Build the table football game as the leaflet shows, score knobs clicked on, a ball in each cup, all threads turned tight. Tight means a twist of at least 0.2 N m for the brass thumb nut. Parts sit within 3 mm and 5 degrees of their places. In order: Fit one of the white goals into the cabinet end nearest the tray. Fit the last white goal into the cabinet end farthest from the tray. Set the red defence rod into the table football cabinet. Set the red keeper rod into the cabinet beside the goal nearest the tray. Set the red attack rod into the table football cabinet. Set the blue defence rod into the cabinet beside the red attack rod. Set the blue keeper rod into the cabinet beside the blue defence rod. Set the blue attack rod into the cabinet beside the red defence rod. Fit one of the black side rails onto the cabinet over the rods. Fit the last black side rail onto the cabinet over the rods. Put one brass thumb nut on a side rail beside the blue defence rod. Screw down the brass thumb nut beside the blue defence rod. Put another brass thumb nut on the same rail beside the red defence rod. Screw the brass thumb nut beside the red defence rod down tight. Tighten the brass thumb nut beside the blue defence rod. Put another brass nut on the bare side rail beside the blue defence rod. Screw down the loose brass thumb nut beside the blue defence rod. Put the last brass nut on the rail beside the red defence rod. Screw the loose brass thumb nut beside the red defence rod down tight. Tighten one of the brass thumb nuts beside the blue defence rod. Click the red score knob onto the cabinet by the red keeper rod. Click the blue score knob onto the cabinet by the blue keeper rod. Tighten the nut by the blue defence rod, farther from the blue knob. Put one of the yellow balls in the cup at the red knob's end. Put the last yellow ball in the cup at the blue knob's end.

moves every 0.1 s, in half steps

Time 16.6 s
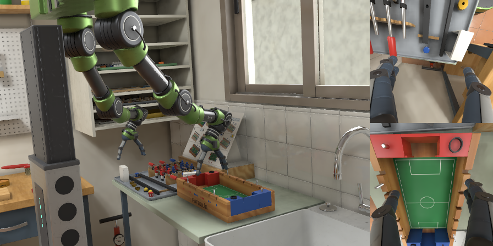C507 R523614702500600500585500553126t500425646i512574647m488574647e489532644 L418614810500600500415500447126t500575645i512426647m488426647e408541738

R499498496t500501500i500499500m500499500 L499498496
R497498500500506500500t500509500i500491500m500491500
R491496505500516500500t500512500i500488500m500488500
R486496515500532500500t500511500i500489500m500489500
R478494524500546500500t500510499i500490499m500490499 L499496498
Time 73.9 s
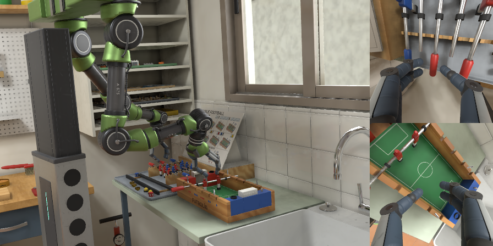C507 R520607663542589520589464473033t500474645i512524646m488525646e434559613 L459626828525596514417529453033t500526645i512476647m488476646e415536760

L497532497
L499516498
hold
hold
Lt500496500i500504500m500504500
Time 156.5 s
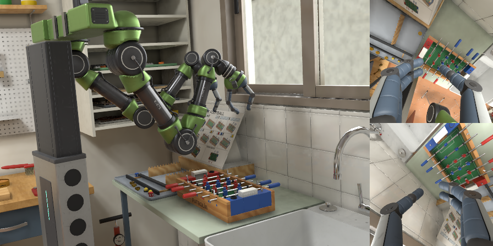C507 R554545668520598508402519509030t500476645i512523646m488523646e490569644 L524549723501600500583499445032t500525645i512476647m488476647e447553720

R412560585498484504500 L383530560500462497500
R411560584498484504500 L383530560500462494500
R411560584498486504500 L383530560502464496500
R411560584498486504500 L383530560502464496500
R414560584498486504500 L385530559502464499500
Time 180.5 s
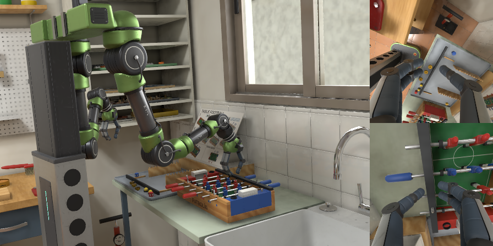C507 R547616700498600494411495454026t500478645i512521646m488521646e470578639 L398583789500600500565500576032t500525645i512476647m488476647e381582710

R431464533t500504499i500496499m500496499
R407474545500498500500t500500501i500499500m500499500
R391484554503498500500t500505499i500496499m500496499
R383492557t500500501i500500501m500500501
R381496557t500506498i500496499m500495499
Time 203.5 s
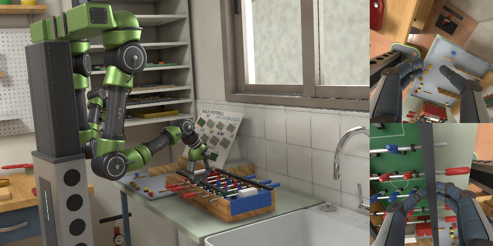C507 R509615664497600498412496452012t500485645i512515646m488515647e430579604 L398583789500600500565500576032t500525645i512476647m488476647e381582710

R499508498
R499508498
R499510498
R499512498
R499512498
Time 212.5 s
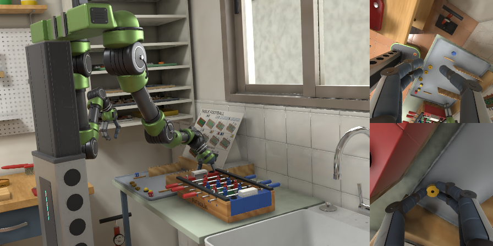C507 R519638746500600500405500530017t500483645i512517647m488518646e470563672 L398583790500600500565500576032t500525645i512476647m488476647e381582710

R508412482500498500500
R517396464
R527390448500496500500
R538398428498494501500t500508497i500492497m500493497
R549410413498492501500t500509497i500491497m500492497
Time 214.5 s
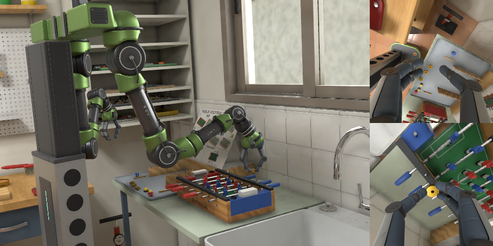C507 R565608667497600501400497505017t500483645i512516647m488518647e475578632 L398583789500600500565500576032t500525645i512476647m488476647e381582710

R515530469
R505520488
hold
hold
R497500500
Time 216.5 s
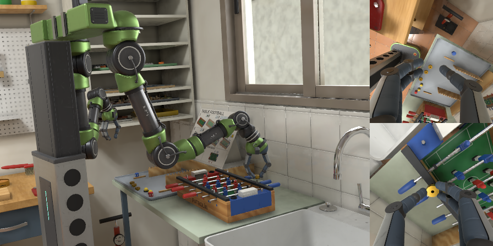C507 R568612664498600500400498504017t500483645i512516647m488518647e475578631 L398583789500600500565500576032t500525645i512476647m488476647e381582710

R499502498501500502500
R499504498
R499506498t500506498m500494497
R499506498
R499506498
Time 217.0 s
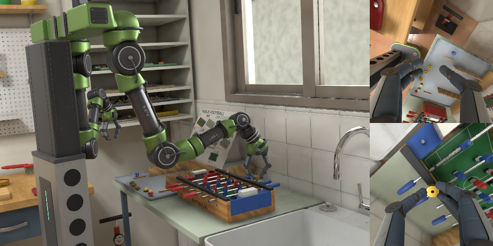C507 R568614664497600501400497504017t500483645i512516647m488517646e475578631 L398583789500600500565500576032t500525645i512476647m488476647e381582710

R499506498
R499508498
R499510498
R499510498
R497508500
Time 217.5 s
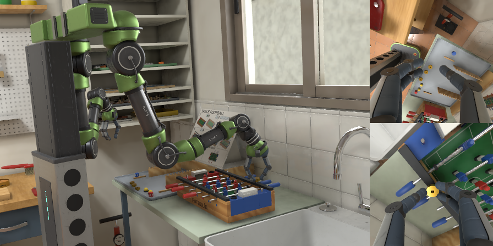C507 R568616664497600501400497504016t500483645i512516647m488517646e474578631 L398583789500600500565500576032t500525645i512476647m488476647e381582710

hold
R499498498t500507498i500492498
Rt500508497i500492497m500493498
hold
hold
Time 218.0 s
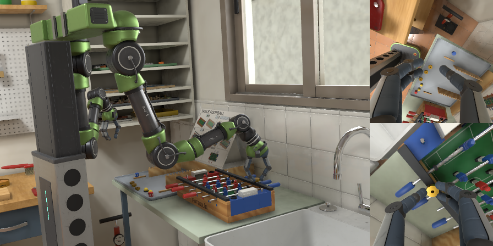C507 R568616664497600501400497504016t500483645i512516647m488517646e474578630 L398583789500600500565500576032t500525645i512476647m488476647e381582710

hold
hold
Rt500506498m500494498
Rt500504499i500495499m500496499
Rt500501500i500499500m500499500
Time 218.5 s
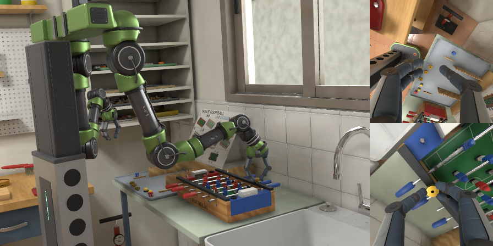C507 R568616664497600501400497504016t500483645i512516647m488517646e474578631 L398583789500600500565500576032t500525645i512476647m488476647e381582710

Rt500499500i500501500m500501500
Rt500498500i500502500m500502500
hold
hold
hold
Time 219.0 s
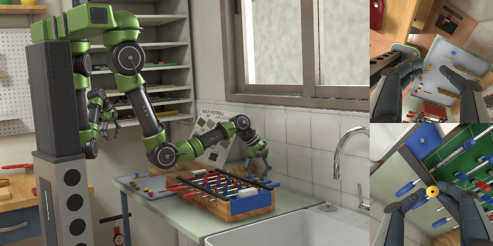C507 R568616664497600501400497504021t500481645i512519647m488519646e474578630 L398583789500600500565500576032t500525645i512476647m488476647e381582710

R497498500
hold
hold
Rm500498500
hold
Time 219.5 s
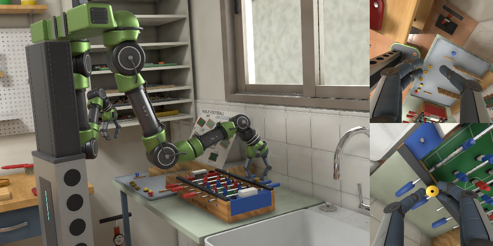C507 R567616664497600501400497504021t500481645i512519647m488519646e474578631 L398583789500600500565500576032t500525645i512476647m488476647e381582710

hold
R484502500499500493500
R474506494498500488500
R483506462498498488500
R502504438t500504499
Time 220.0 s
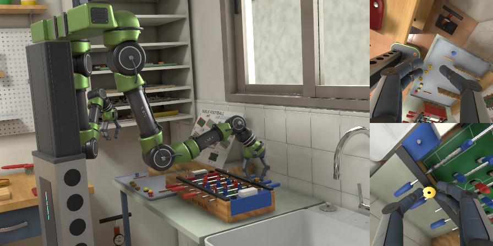C507 R566616662502600500400502504025t500476646i512519647m488518646e469579629 L398583789500600500565500576032t500525645i512476647m488476647e381582710

R519500470500500497500t500506498
R526498530t500502499i500501500
R513500583t500499500m500501500
R497498595
R478500539
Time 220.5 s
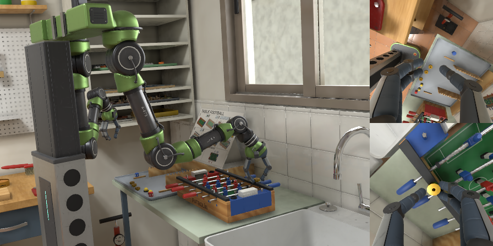C507 R568617667503600500400503504024t500480645i512523648m488520646e473578631 L398583789500600500565500576032t500525645i512476647m488476647e381582710

R471498472i500496499
R481500413i500499499m500500501
R503496405m500501500
R520498456
R526498528t500502500
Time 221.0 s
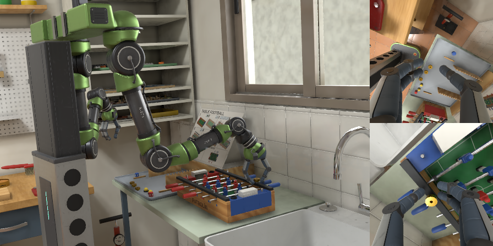C507 R567617657503600500400503504024t500479645i512520646m488520646e469580627 L397583789500600500565500576032t500525645i512476647m488476647e381582710

R515500585
R495500596m500498500
R477500541
R470498471i500496499
R481498413i500498500
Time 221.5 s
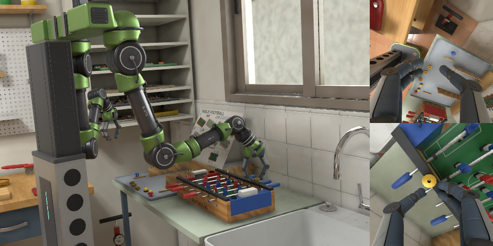C507 R566617668503600500400503504024t500479645i512521646m488520646e471579631 L398583790500600500565500576032t500525645i512476647m488476647e381582710

R505496404i500499500
R522500455
R526500528
R515500585
R495498596
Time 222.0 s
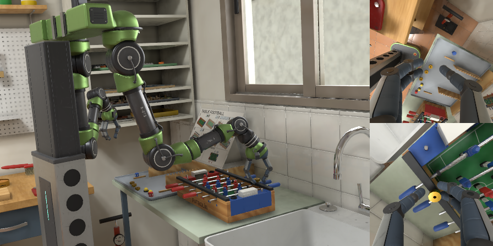C507 R569617663503600500400503504026t500479646i512520646m488524647e472579630 L398583789500600500565500576032t500525645i512476647m488476647e381582710

R477498541
R470498471
R481500413
R505498404
R520500456
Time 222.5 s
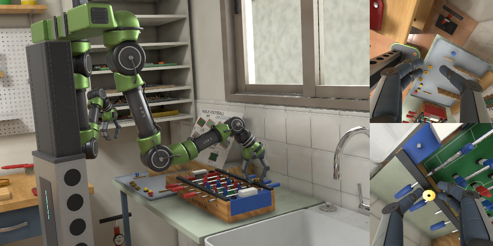C507 R566617660503600500400503504026t500477646i512520646m488520647e468580628 L398583789500600500565500576032t500525645i512476647m488476647e381582710

R526498528
R515498585
R495498596
R477498541
R470498471
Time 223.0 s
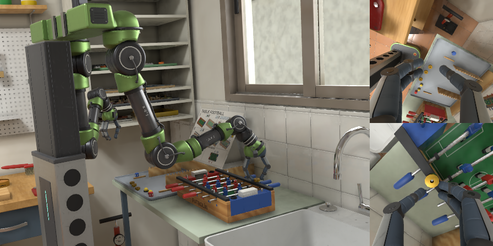C507 R567617670503600500400503504024t500479646i512521647m488520647e473578632 L398583790500600500565500576032t500525645i512476647m488476647e381582710

R481500413
R505498404
R520500456
R527498529
R515498585
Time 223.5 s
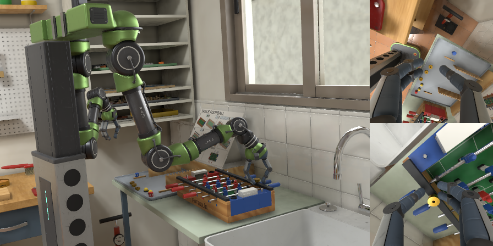C507 R568617659503600500400503504024t500479646i512520646m488521647e470579628 L397583789500600500565500576032t500525645i512476647m488476647e381582710

R495498596
R477500541
R470498471
R481500413
R505496404
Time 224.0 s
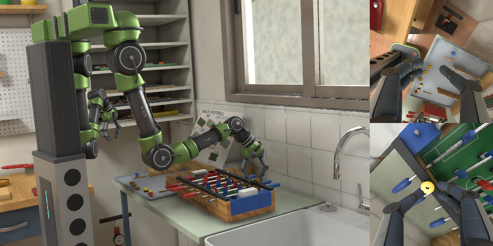C507 R565617664503600500400503504027t500476646i512520646m488520647e469580629 L398583790500600500565500576032t500525645i512476647m488476647e381582710

R520500456
R526498528
R515500585
R495498596
R477500541
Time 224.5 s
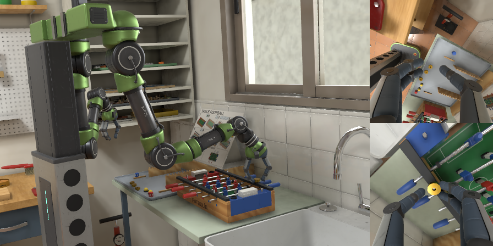C507 R568617667503600500400503504026t500479646i512524647m488521647e473578631 L398583789500600500565500576032t500525645i512476647m488476647e381582710

R470498471
R481500413
R505496404
R520498456
R526498528
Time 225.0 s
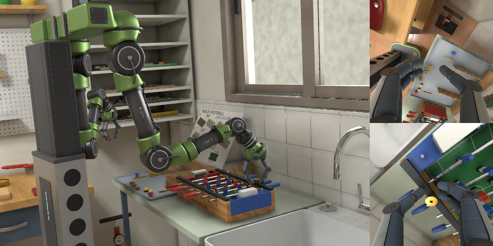C507 R567617657503600500400503504024t500479646i512520646m488520647e469580627 L397583789500600500565500576032t500525645i512476647m488476647e381582710

R515500585
R495500596
R477500541
R470498471
R483498412
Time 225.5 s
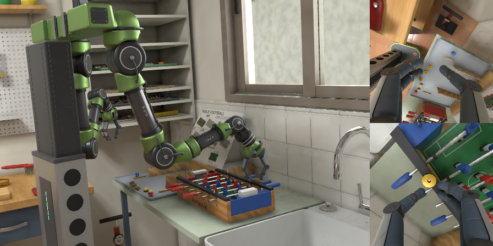C507 R566617668503600500400503504024t500479646i512520647m488520647e471579631 L398583790500600500565500576032t500525645i512476647m488476647e381582710

R505496404
R520500456
R526498528
R515500585
R495498596
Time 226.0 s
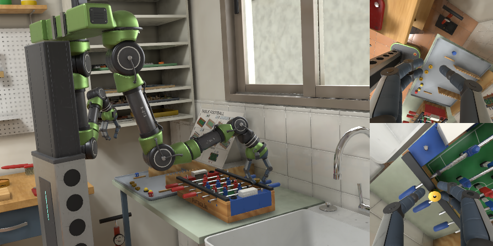C507 R569617663503600500400503504026t500479646i512520646m488524647e472579630 L398583789500600500565500576032t500525645i512476647m488476647e381582710

R477500541
R470498471
R481500413
R502498404
R512500456
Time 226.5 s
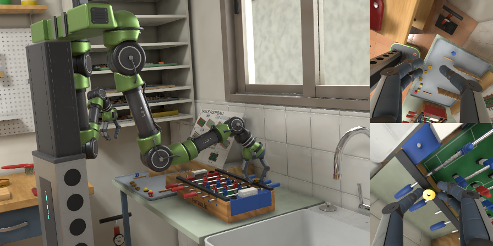C507 R566617660503600500400503504026t500477646i512520646m488520647e468580628 L398583789500600500565500576032t500525645i512476647m488476647e381582710

R514500522
R509500550
hold
R500498513
hold
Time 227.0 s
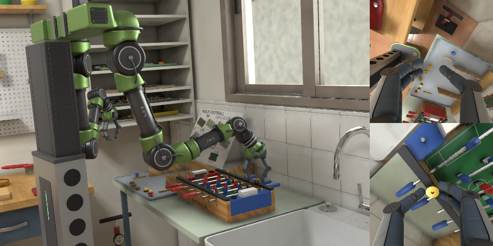C507 R567617664503600500400503504025t500479646i512520646m488522647e471579630 L398583790500600500565500576032t500525645i512476647m488476647e381582710

hold
Rm500496499
hold
Rm500496499
Rm500499500
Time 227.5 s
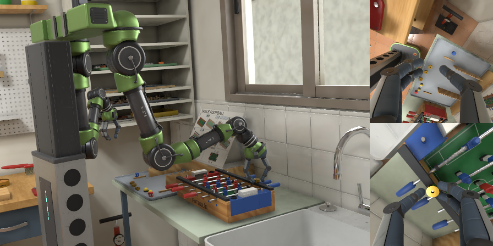C507 R568617664503600500400503504023t500479646i512520646m488519646e471579630 L398583789500600500565500576032t500525645i512476647m488476647e381582710

Rm500501500
hold
R500498497
R507498496
R513496502
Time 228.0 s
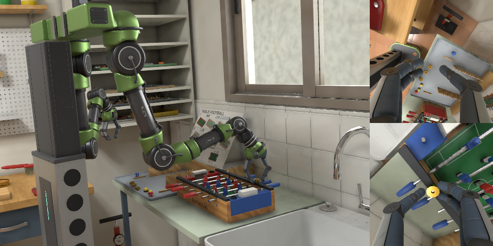C507 R568617664503600500400503504024t500479646i512520646m488520646e471579630 L398583789500600500565500576032t500525645i512476647m488476647e381582710

R504496533
R491498557
R477498528500498500500
R470500468500496500500i500495499
R484500416i500498500
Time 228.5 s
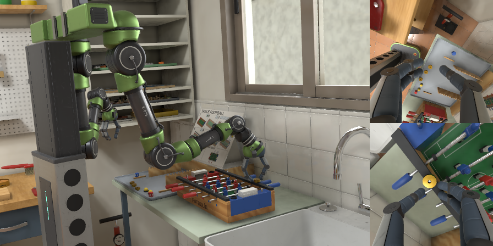C507 R566617668503600500400503503024t500479646i512520647m488520646e471579630 L398583790500600500565500576032t500525645i512476647m488476647e381582710

R506498405502494499500
R522498458
R526498528500494500500
R510498583500494500500i500501500
R491500594500494500500
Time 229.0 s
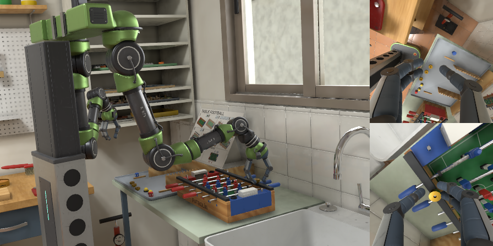C507 R569617663503600500400503499026t500479646i512520647m488525647e472579629 L398583789500600500565500576032t500525645i512476647m488476647e381582710

R474500541500496500500m500494499
R473498471500496500500i500496499m500498500
R488498413500494500500
R512498403
R525500458500494500500
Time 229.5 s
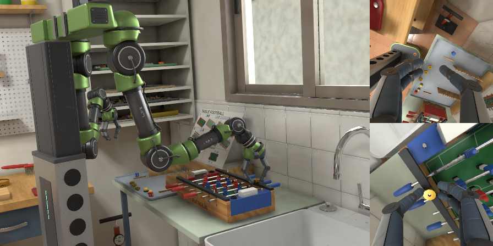C507 R566617659503600500400503495025t500478646i512520647m488520647e468580627 L398583790500600500565500576032t500525645i512476647m488476647e381582710

R523498530
R505498585500494500500
R484498595500494500500
R473500539500494500500
R474498467502494499500i500496499
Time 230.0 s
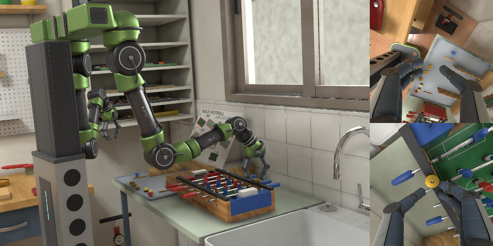C507 R567617670503600500401503490025t500479646i512522647m488521647e472579631 L398583790500600500565500576032t500525645i512476647m488476647e381582710

R494498413502496499500
R516498405502496499500
R519500460500496500500
R508502525
R500500550
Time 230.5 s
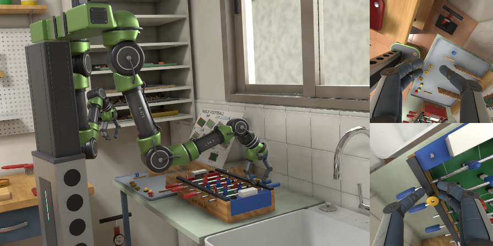C507 R568617659503600501401503487024t500479646i512520646m488520647e469580627 L398583789500600500565500576032t500525645i512476647m488476647e381582710

R497500537
hold
hold
hold
R499498496500498500500
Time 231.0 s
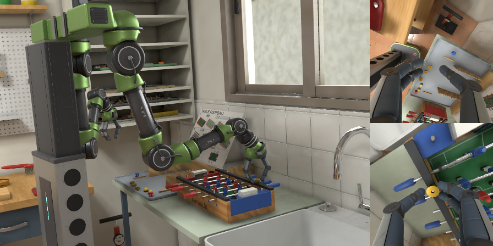C507 R568617664503600501401503487024t500479646i512520646m488520647e470579628 L398583789500600500565500576032t500525645i512476647m488476647e381582710

hold
hold
hold
hold
hold
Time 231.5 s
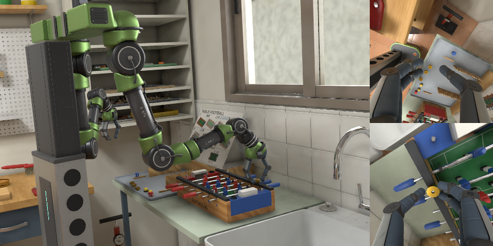C507 R568617664503600501401503486024t500479646i512520646m488520647e470579628 L398583789500600500565500576032t500525645i512476647m488476647e381582710

hold
hold
Rt500505500i500495500m500494500
hold
Rt500505500i500495500m500499500
